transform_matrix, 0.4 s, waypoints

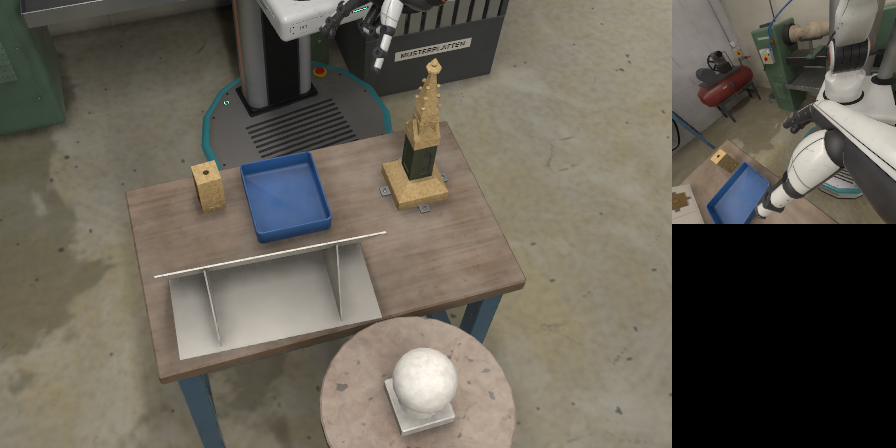R 476 -67 298, 22 -70 -68, -98 -19 -11, 136, tips 21 -16 175, 33 148 177, 9 149 178, -14 57 98, -31 53 98. Base. Camera 1544 -648 1420, -50 26 -83, 44 90 2
matrix: 0.052 -0.975 0.215 0.476 -0.684 -0.192 -0.704 -0.067 0.728 -0.110 -0.677 0.298; gripper: 0.136; thumb: 0.021 -0.016 0.175; index: 0.033 0.148 0.177; middle: 0.009 0.149 0.178; ring: -0.014 0.057 0.098; little: -0.031 0.053 0.098
base: 0.000 0.000 0.000

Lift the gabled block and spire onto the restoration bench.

matrix: 0.089 -0.967 0.239 0.480 -0.679 -0.234 -0.695 -0.064 0.728 -0.101 -0.678 0.298; gripper: 0.129; thumb: 0.021 -0.007 0.176; index: 0.034 0.136 0.178; middle: 0.009 0.140 0.178; ring: -0.014 0.057 0.094; little: -0.030 0.055 0.084
